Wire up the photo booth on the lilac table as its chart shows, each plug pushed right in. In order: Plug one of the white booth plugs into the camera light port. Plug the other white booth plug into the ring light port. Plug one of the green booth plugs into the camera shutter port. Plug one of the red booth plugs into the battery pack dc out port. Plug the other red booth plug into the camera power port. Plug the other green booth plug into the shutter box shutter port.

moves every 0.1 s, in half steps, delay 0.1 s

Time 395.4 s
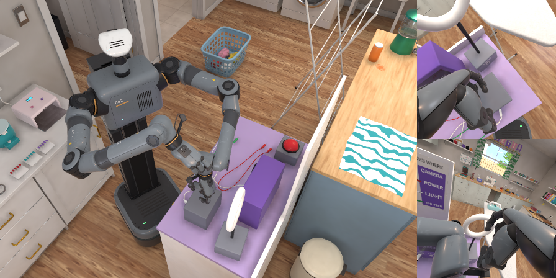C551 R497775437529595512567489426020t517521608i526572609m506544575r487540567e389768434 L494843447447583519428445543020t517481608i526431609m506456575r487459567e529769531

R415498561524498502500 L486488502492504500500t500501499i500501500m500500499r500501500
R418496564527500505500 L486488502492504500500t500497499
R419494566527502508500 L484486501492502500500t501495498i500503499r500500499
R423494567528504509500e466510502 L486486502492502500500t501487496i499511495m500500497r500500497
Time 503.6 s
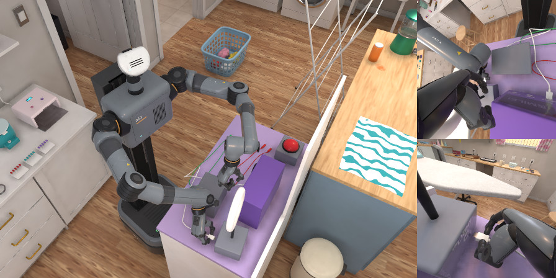C551 R508889416542590489460508409006t527530608i525559610m506544565r487540558e436787423 L535827449553584488582452532016t517476607i526432609m506456575r487460567e541784544

R501482507491488511500
R500490506
hold
hold
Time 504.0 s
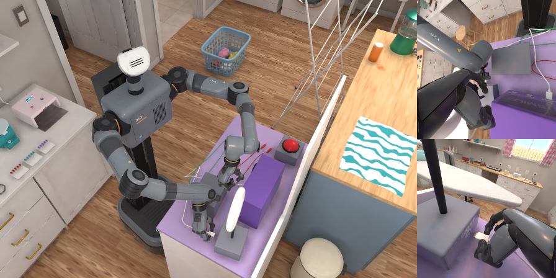C551 R508886418537592487467500406006t527530608i525559610m506544565r487540558e438785424 L536827449553584488582452532016t517476607i526432609m506456575r487460567e541784544

hold
L500502483490496495500
L502504465480490491500
L497506450476490492500
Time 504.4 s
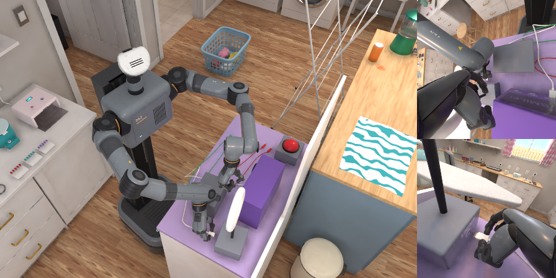C551 R508886418537592487467500406006t527530608i525559610m506544565r487540558e438785424 L536827446556582485580452537016t517476607i526432609m506456575r487460567e541784543

L492506442472492496500
L481512436471500508500
L472518436474508519500
L466526438475510526500
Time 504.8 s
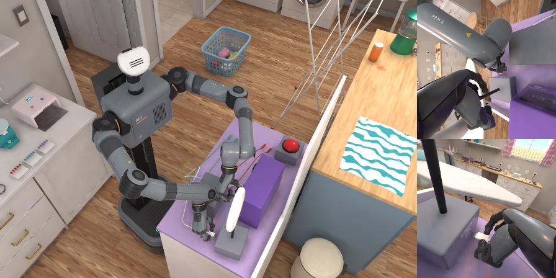C551 R508886418537592487467500406006t527530608i525559610m506544565r487540558e438785424 L534829435557578474578459548016t517476607i526432609m506456575r487460567e540788540

L466534444479510528500
L473542451482504519500
L484546457486496508500
L497552467490492493500
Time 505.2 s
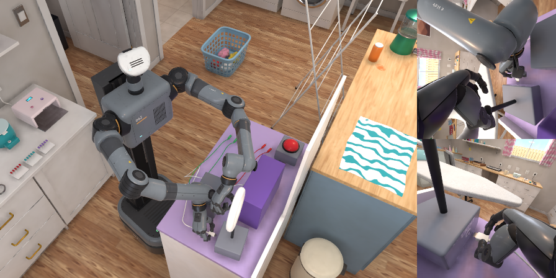C551 R508886418537592487467500406006t527530608i525559610m506544565r487540558e438785424 L527837420540581458586482549016t517476607i526432609m506456575r487460567e536798535

L506556475495492483500
L512554481498498480500
L512552486500506483500
L514554492505514485500
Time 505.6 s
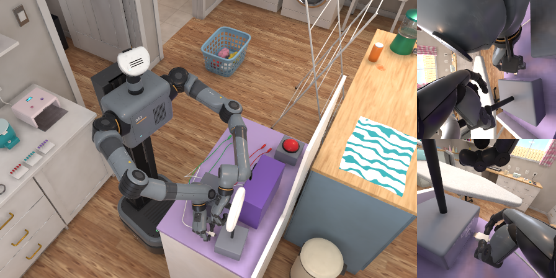C551 R508886418537592487467500406006t527530608i525559610m506544565r487540558e438785424 L528848415550576458582476552016t517476607i526432609m506456575r487460567e533802532

L513556493507518485500
L509536497506512489500
hold
hold
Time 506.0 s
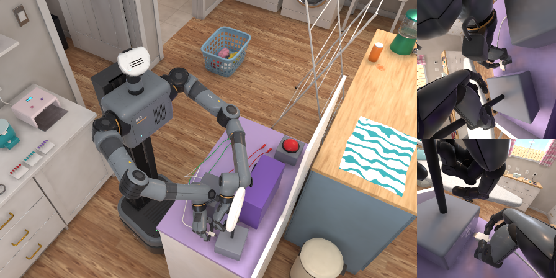C551 R508886418537592488467500406006t527530608i525559610m506544565r487540558e438785424 L531858414553572456583465542016t517476607i526432609m506456575r487460567e530805528

hold
L500500500
L501504499500502500500
L501508499501504499500
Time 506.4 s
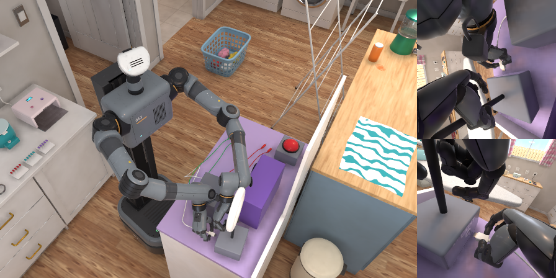C551 R508886418537592487467500406006t527530608i525559610m506544565r487540558e438785424 L531858414553572455584465542016t517476607i526432609m506456575r487460567e530805528

L501510499503506500500
L500510500501506499500
L503510500501506499500
L503510500501506499500
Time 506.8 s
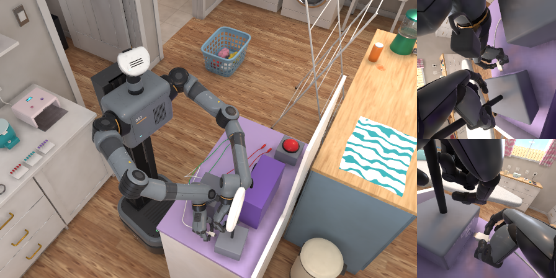C551 R508886418537592487467500406006t527530608i525559610m506544565r487540558e438785424 L531861414552572454585463538016t517476607i526432609m506456575r487460567e529806527

L503510500501504499500
L500510500501504499500
L500508500501504499500
L501508501501504499500
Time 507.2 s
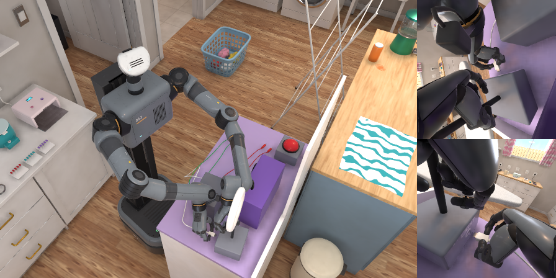C551 R508886418537592487467500406006t527530608i525559610m506544565r487540558e438785424 L532863413551573453586462534016t517476607i526432609m506456575r487460567e528807527

L501508501501504499500
L501508501501504499500
L501508499501504499500
L501510499501504499500
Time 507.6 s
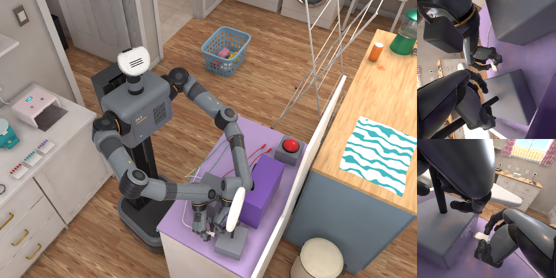C551 R508886418537592487467500406006t527530608i525559610m506544565r487540558e438785424 L532865413550572453587461531016t517476607i526432609m506456575r487460567e528807526

L500510500501504499500
L500508503501504499500
L501508501501504499500
L501508501501506499500
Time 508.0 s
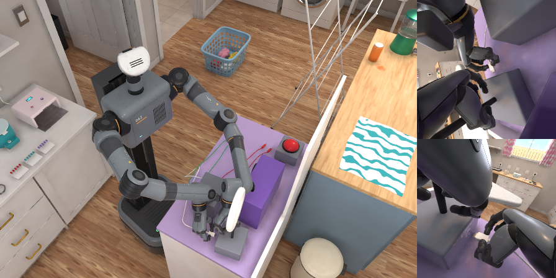C551 R508886418537592487467500406006t527530608i525559610m506544565r487540558e438785424 L532866413549573452587460529016t517476607i526432609m506456575r487460567e527808525

L500508500501506499500
L501508499501504499500
L500508500501504499500
L500508500501504499500
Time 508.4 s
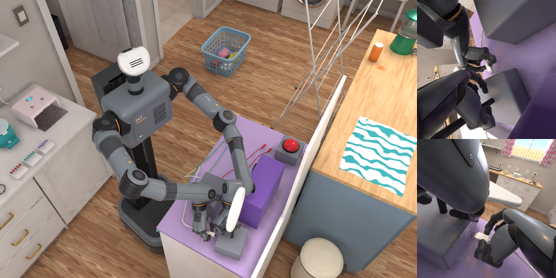C551 R508886418537592487467500406006t527530608i525559610m506544565r487540558e438785424 L532868413548573451588459525016t517476607i526432609m506456575r487460567e526809525

L500508500
L500508500
L500508500
L501510501
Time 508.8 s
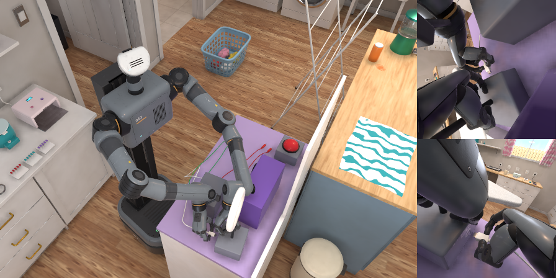C551 R508886418537592487467500406006t527530608i525559610m506544565r487540558e438785424 L532870413547573450588458523015t517476607i526433609m506456575r487460567e525810524

L501500501
Li500498501
Li500498501
Li500498501
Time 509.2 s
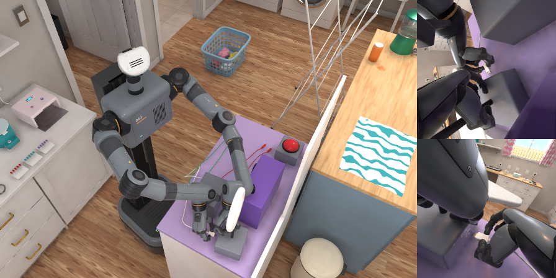C551 R508886418537592487467500406006t527530608i525559610m506544565r487540558e438785424 L532870413547573451588458523015t517476607i526433609m506456575r487460567e525810524

L500500500
hold
L500506500i500498500
L500516500
L500522500
L503522500
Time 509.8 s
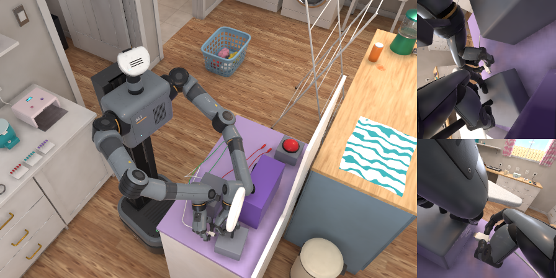C551 R508886418537592487467500406006t527530608i525559610m506544565r487540558e438785424 L532870413547573450588459523015t517476607i526433608m506456575r487460567e525810524

hold
Li500494503
Li500493503
R503502497 Li501492504
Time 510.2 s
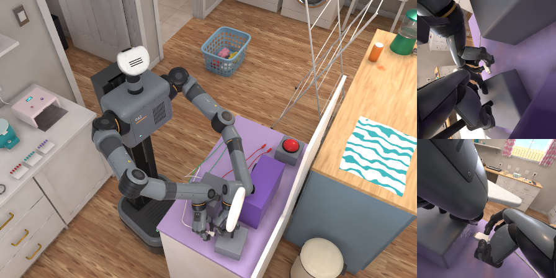C551 R508886418537592487467500406006t527530608i525559610m506544565r487540558e438785424 L532871413546573450589460523014t517476607i526435607m506456575r487460567e525810524

R506502497499500499500 Li501492504
R510502496497500497500 Li501491504
R510502496499500496500 Li501491503
R510502496 Li501490503
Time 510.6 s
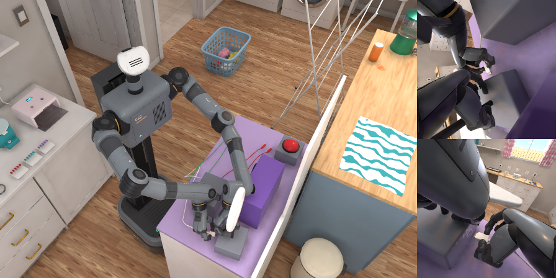C551 R509886418538591486467500406006t527530608i525559610m506544565r487540558e438785424 L532871413546573450589460523014t517476607i526434608m506456575r487460567e525810524

R509502495499500499500
R507502496497500497500 Li501490503
R504502496 Li501490503
Li501490503
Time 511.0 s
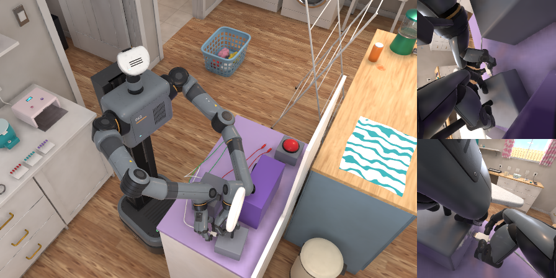C551 R510886418540590485467499406006t527530608i525559610m506544565r487540558e439786425 L532870413546573450589460523015t517476607i526433609m506456575r487460567e525810524

Li501490503
Li501489503
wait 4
R503504494 Li501489503
R502504493
hold
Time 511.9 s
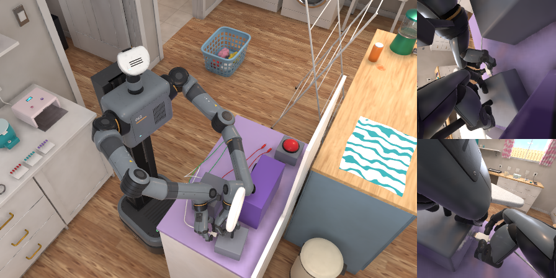C551 R511886417540590485467499406006t527530608i525559610m506544565r487540558e439786425 L532870413546573450589460523015t517476607i526433609m506456575r487460567e525810524

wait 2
R503502497
Li501489503
R506502497
R507502496
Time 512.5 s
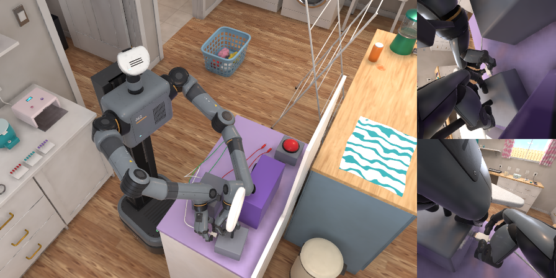C551 R511886417540590485467499406006t527530608i525559610m506544565r487540558e439786425 L532870413546573450589460523015t517476607i526432609m506456575r487460567e525810524

Li501488502
R506502495
L500522500
R509502495
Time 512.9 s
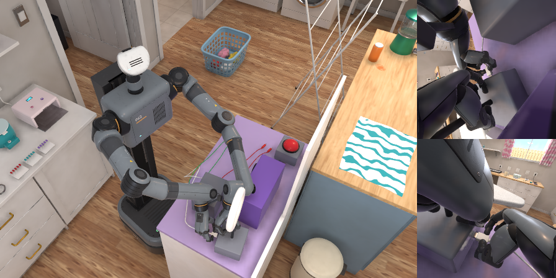C551 R511886417540590485467499406006t527530608i525559610m506544565r487540558e439786425 L532870413546573450589460523015t517476607i526432609m506456575r487460567e525810524

R509502495 Li501489503
R500502497 L502504496500500500500
hold
hold
